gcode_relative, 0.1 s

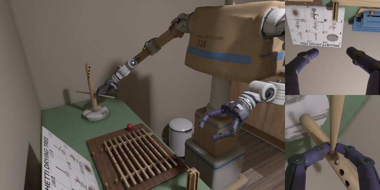R 513 -568 170, 74 -26 -62, 66 43 62, 4, tips 0 -10 146, 0 10 146. L 360 254 284, 89 -11 -44, 7 99 -11, 48, tips 0 33 146, 0 -32 147. Base. Camera 792 621 654, -42 -82 -39, -88 48 -5

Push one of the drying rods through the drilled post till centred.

T1 G91 G1 X2.0 Y-3.0 Z-0.2 A0.0 B0.0 C0.0 S0.0
T2 G91 G1 X0.0 Y0.0 Z0.0 A0.0 B0.0 C0.0 S48.3
